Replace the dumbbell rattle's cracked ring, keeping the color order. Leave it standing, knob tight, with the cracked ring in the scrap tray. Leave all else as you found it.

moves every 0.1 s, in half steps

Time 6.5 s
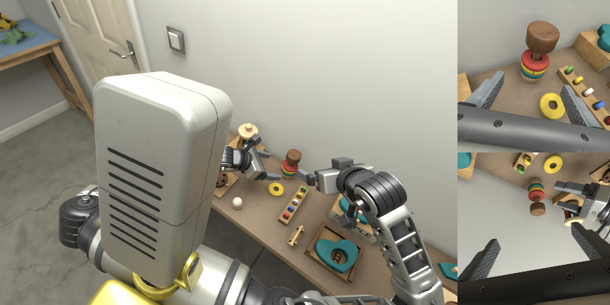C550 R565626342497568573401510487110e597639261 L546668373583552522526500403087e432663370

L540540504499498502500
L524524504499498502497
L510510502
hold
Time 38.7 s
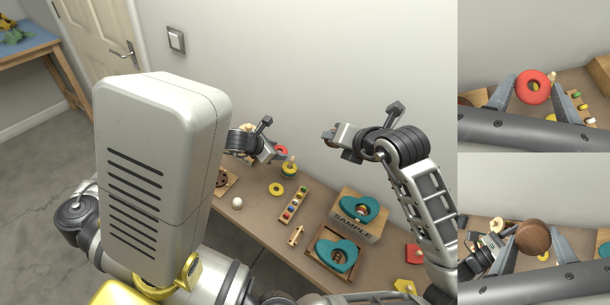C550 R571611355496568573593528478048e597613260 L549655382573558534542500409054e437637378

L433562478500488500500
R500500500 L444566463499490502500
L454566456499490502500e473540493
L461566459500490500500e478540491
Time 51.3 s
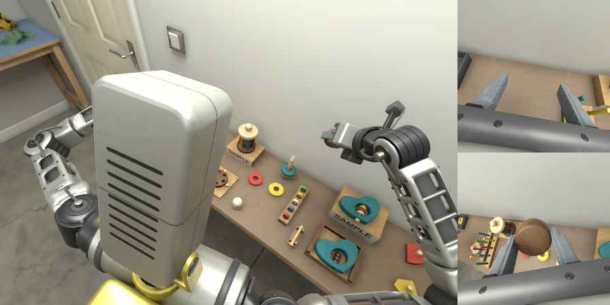C550 R571611355496568573593528478048e597613260 L460650433552563558574500433076e374632361

L569480416500522500500e503494503
L570486417498522499500e512492512
L573494420499520497500e516498513
L577502422501522498503e523504518
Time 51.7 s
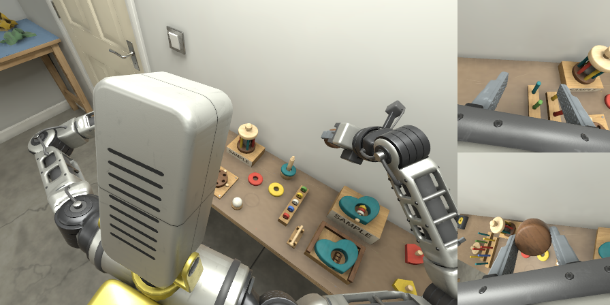C550 R571610355496568573593528478048e597613260 L475647415561562549563499422076e376632363

L577508422500522500500
L578516425500522500500
L579520427501520498500
L578528429501520498500
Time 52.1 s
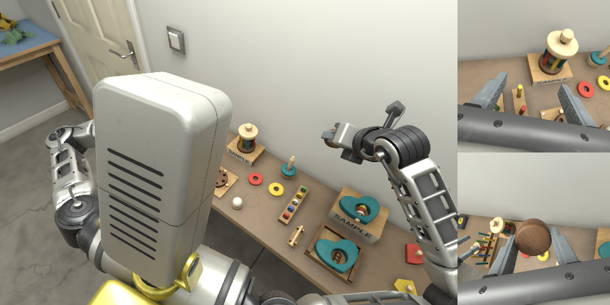C550 R571611355496568573593528478048e597613260 L492651399568562539550499413079e384634368

L579532434500520500500
L580536436500520500500
L580538434501520498500
L579538434501520498500e566524519
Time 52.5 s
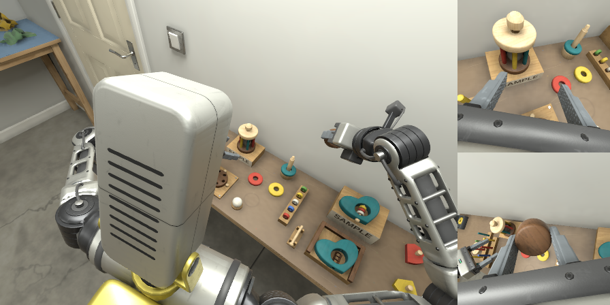C550 R571611355496568573593528478048e597613260 L510659384574561528536500407079e397640374

L578538435501520498500e567522516
L577536437501520498500
L578538435500520500500
L577538437500520500500
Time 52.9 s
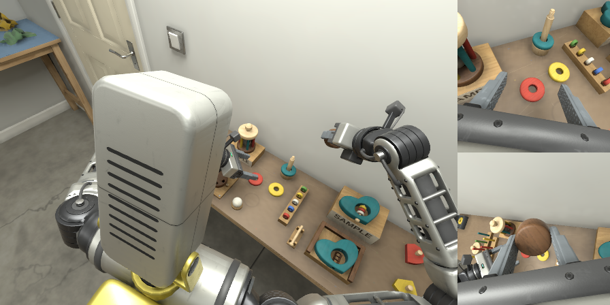C550 R571611355496568573593528478048e597613260 L527667370577561517521500402079e413645377

L571534441501518498500
L562530446501516498500
L547522461500512500500e545510497
L527514477500508500500e527502498
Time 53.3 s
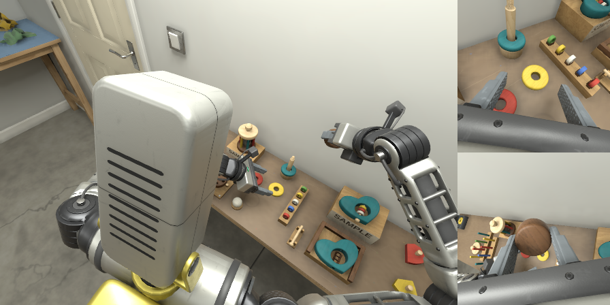C550 R571611355496568573593528478048e597613260 L539673360579561509511500401079e427650376

L511506489e509502499
L503502497
hold
hold
L504506500
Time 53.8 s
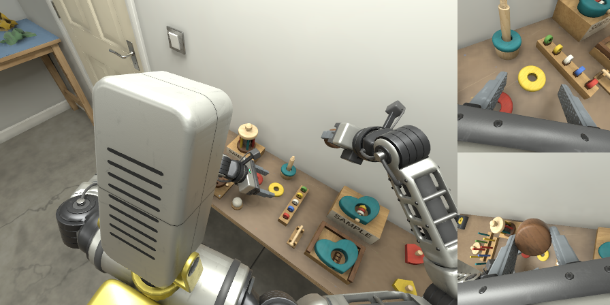C550 R571611355496568573593528478048e597613260 L540674359579560508510500401079e428651376

L513514501500500500496
L523524501
L529532504500500500496
L529532504
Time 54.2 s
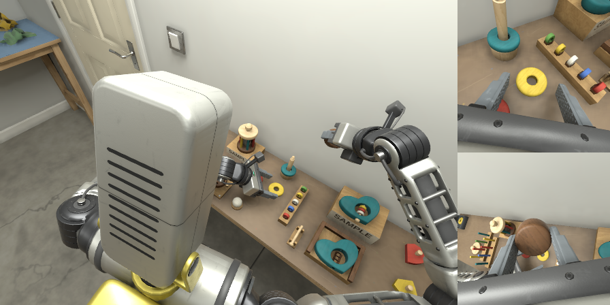C550 R571611355496568573593528478048e597613260 L545679360579560508510500400072e432653374

L523526503
L517520501
L513512501
L506506501
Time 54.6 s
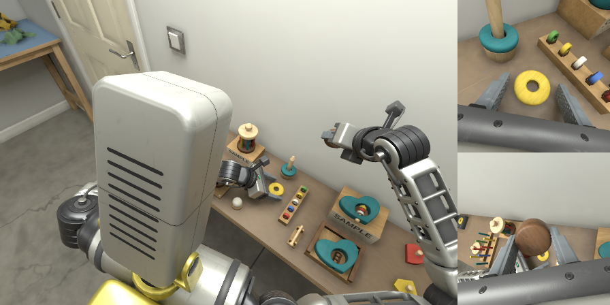C550 R571611355496568573593528478048e597613260 L549683360579560508510500401072e435656373

hold
hold
L500500500498500499489
hold
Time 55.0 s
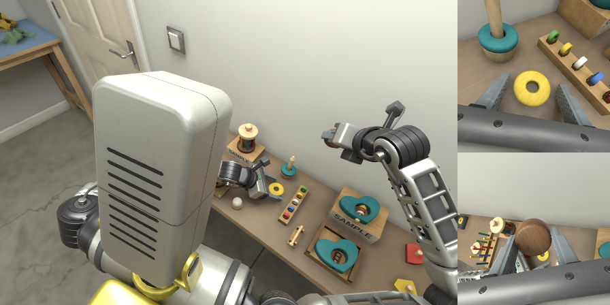C550 R571611355496568573593528478048e597613260 L549683360580560508510500400070e435656373

L500500500500500500500
hold
hold
L500500500500500500488
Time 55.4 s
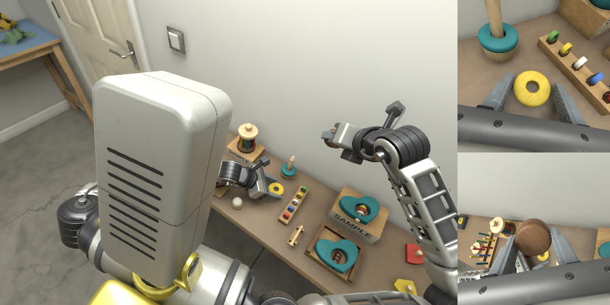C550 R571611355496568573593528478048e597613260 L549683360580560508510500401061e435656373

hold
hold
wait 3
L500490500
L500476500
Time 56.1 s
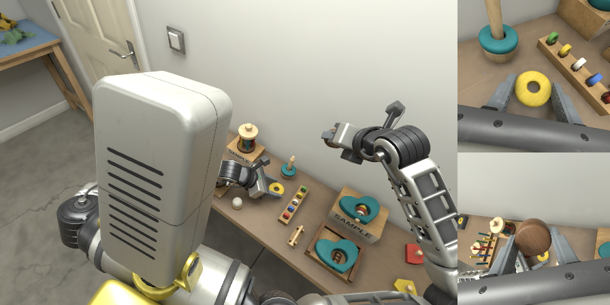C550 R571611355496568573593528478048e597613260 L549682360580560508510500401054e435656373

L499454502500496500500
L501434503500490500500e513466510
L502420505500480500500e525462508
L501412507500474500500e532458507
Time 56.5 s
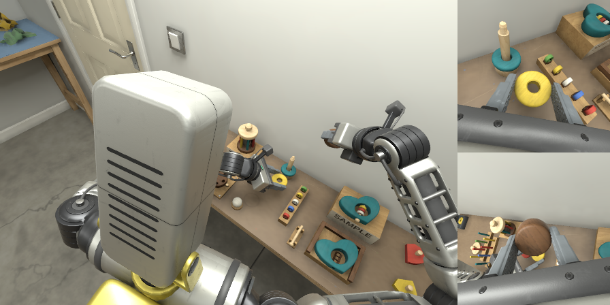C550 R571611355496568573593528478048e597613260 L549669361579560514518500402054e438649375

L501416507500472500500
L502426505500476500500
L500448504500482500500
L500470504500488500500
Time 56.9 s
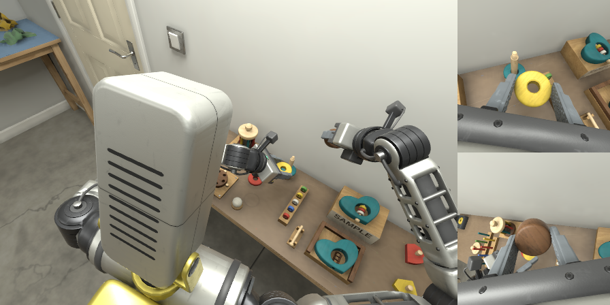C550 R571611355496568573593528478048e597613260 L549654362575560528535500406054e445641375

L501486503
hold
hold
hold
L509500510
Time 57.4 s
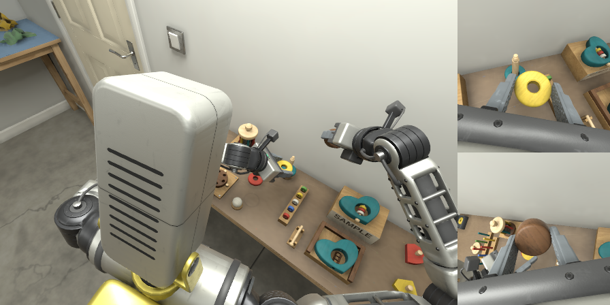C550 R571611355496568573593528478048e597613260 L549652362574560529537500407054e446640375

L518500523
L531500539
L541502552
L544504556
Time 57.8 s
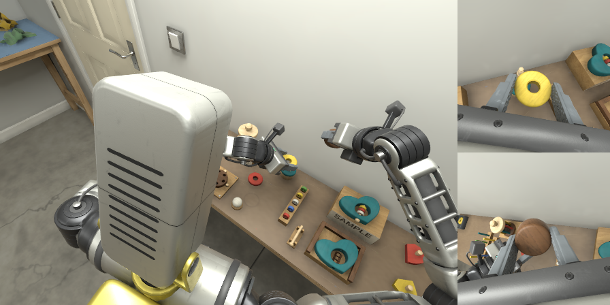C550 R571611355496568573593528478048e597613260 L556652370574560529537500407054e449640374

L539508551
L523516532
L510524513
L503528503
